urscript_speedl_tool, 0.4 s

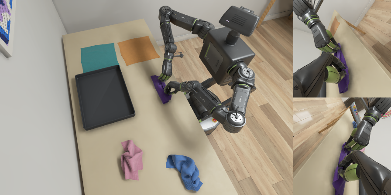R 123 1026 788, -40 91 -10, 20 -2 -98, 0, tips 16 43 123, 21 57 126, 4 54 124, -13 51 122, -27 53 109. L 164 1027 664, -39 90 -17, 44 2 -90, 0, tips 16 -46 122, 21 -58 125, 4 -56 124, -12 -54 122, -28 -56 109. Base. Camera 1835, 0 85 52, 100 0 0

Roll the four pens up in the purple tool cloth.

speedl(in_tool([-0.001, -0.012, -0.003, 0.00, 0.00, 0.00]), a=5) # right
rq_move(200) # right
set_thumb([-0.001, -0.044, 0.007]) # right
set_index([0.001, 0.032, 0.004]) # right
set_middle([0.000, 0.023, 0.002]) # right
set_ring([0.000, 0.022, 0.000]) # right
set_little([0.002, 0.022, 0.000]) # right
speedl(in_tool([-0.001, 0.014, -0.003, 0.00, 0.00, 0.00]), a=5) # left
rq_move(207) # left
set_thumb([-0.005, 0.058, 0.016]) # left
set_index([0.001, -0.034, 0.010]) # left
set_middle([0.000, -0.022, 0.006]) # left
set_ring([0.000, -0.025, 0.000]) # left
set_little([0.000, -0.022, 0.000]) # left
set_base([0.000, 0.000, 0.000])
